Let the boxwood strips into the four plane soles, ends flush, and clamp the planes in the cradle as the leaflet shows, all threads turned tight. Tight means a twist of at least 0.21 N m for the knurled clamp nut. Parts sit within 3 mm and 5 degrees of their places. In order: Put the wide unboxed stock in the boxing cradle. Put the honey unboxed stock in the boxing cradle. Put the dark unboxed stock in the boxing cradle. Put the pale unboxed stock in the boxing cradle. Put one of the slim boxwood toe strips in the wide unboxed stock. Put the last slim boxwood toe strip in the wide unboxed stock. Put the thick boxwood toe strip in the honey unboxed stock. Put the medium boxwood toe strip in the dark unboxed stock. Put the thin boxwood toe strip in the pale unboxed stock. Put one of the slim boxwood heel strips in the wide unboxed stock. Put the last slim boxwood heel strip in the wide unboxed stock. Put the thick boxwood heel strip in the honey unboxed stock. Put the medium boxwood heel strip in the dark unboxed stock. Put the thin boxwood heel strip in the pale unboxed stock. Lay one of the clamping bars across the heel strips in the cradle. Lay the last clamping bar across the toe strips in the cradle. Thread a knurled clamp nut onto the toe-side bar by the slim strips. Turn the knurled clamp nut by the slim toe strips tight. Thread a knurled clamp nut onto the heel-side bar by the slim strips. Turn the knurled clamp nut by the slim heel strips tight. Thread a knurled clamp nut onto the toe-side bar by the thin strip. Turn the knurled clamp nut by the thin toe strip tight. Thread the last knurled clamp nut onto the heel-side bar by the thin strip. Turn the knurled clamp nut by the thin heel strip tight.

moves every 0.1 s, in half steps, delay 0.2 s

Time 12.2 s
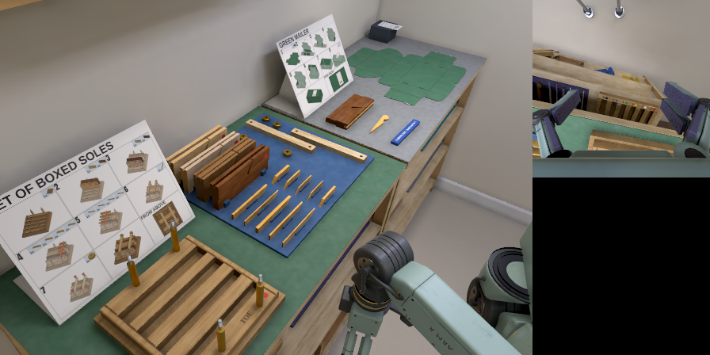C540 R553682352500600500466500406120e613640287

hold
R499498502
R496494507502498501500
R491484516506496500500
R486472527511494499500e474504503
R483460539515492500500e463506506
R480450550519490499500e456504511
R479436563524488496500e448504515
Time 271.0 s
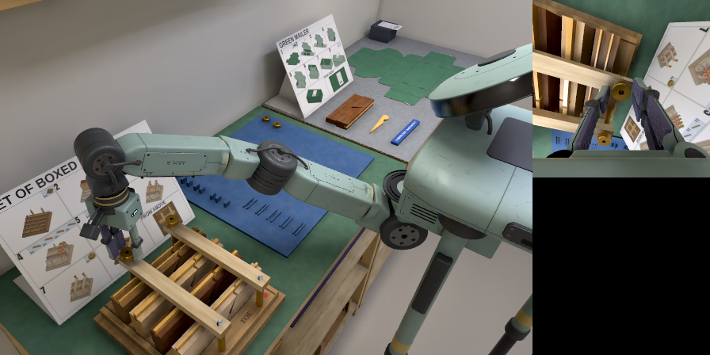C540 R436662387500600500402500521037e510636426

R500500500500384500500
R500500500500384500500
R500500500501386498500
R499500502501386498500
R500500500500386500500
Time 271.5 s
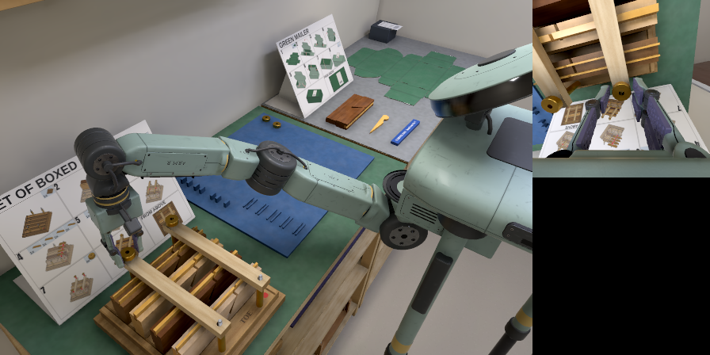C540 R436662387500600500433500426037e509636427

R500500500500388500500
R500500500500386500500
R498500499500414500500
R498500499500458500500
R500500500500490500500
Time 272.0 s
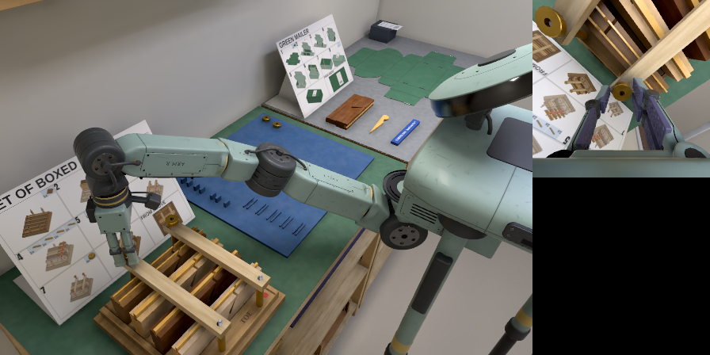C540 R436662387500600500528500404037e509637426

R500500500500500500487
hold
hold
hold
hold
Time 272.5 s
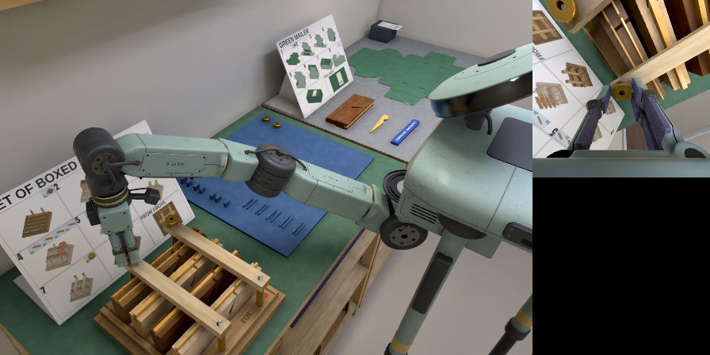C540 R436662387500600500537500407030e509637426

hold
R499500502500500500493
R499500502500528500504
R499500502500574500500
R502500501500606500500
R502500501500614500500
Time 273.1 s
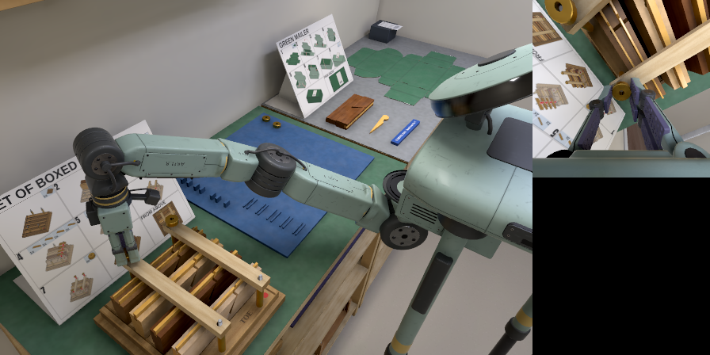C540 R436662387500600500531500405029e509637426

R502500501500614500500
R500500500500614500500
R500500500500616500500
R500500500500616500500
R500500500500616500500
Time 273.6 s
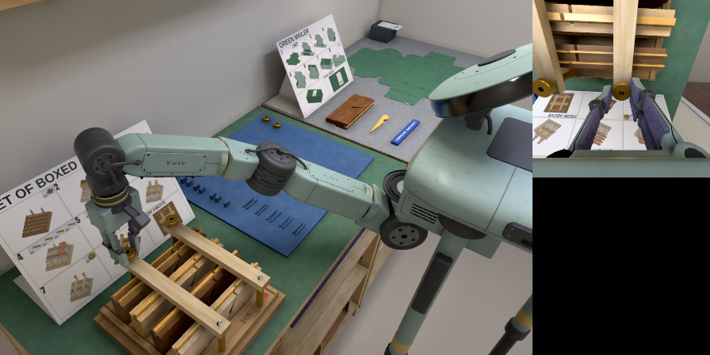C540 R436662387500600500437500423029e509636427

R500500500500614500500
R500500500500614500500
R500500500500616500500
R500500500500614500500
R500500500500614500500
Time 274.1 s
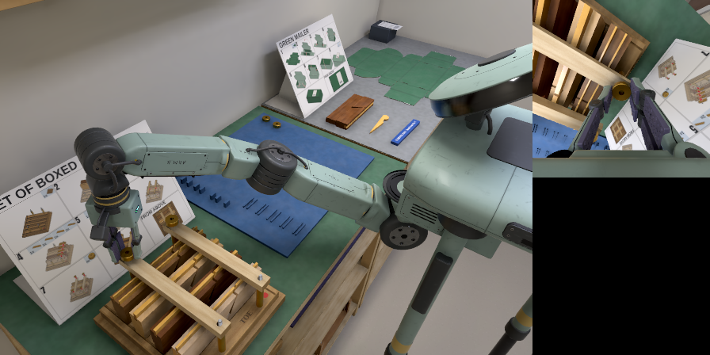C540 R436662387500600500402500517029e510636427

R498500499500614500500
R498500499500614500500
R498500499500616500500
R498500501500616500500
R498500501500614500500
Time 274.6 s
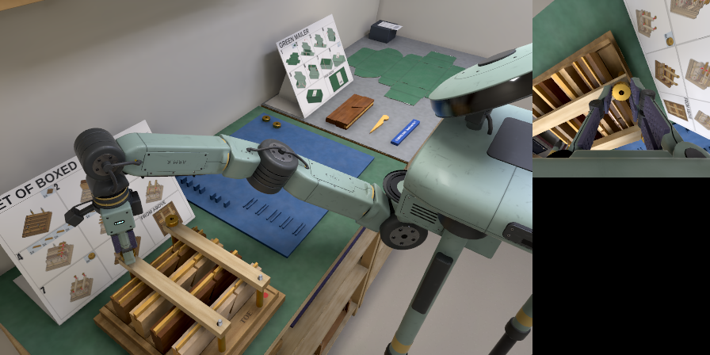C540 R436662387500600500465500594029e510635427

R498500501500616500500
R498500501500614500500
R499500502502614501500
R499500502502616501500
R499500502502616501500
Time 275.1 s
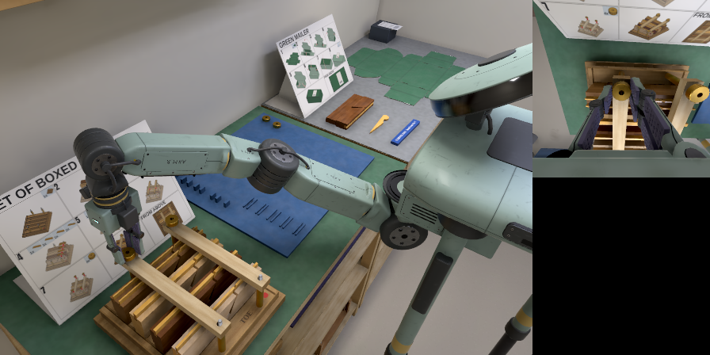C540 R436662387500600500563500578029e510634426

R499500502500614500500
R499500502500612500500
R499500502500616500500
R499500502500614500500
R499500502500586500500
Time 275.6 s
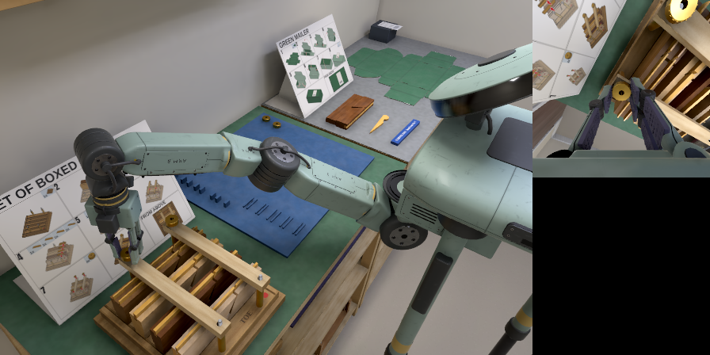C540 R436662387500600500599500484029e511633426

R499500502500540500500
hold
hold
R499500502500500500510
R499500502500500500508
